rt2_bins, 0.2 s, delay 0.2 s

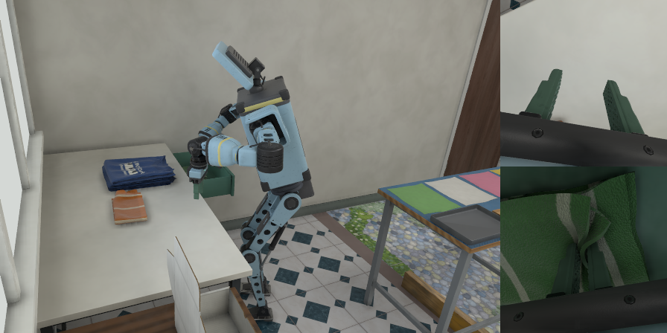R 400 -331 673, 5 -11 -99, -41 90 -12, 10. L 308 442 982, 1 1 -100, 17 99 1, 49. Base. Camera 144 1921 1769, -3 -91 -40, -100 0 6

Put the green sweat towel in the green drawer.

0 129 128 128 128 128 128 243 128 128 128 128 128 128 141 128 128 128
